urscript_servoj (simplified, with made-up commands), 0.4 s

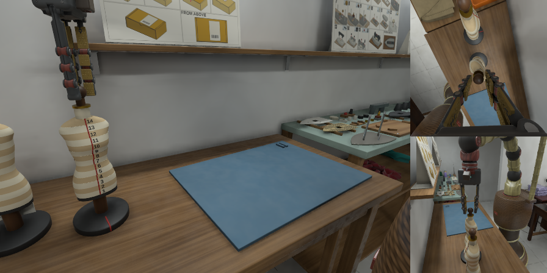R joints -36 33 15 59 0 72 151, 620 431 304, 0 0 -100, 91 -41 0, 35. Torso joints 180. Camera 148 473 355, 76 -55 -34, -58 -81 1
servoj([-0.6298, 0.5676, 0.2691, 1.0314, 0.0002, 1.2639, 2.6272])
rq_move(187)
set_torso([0.180])

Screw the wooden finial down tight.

servoj([-0.6284, 0.5604, 0.2721, 1.0372, 0.0017, 1.2547, 2.4425])
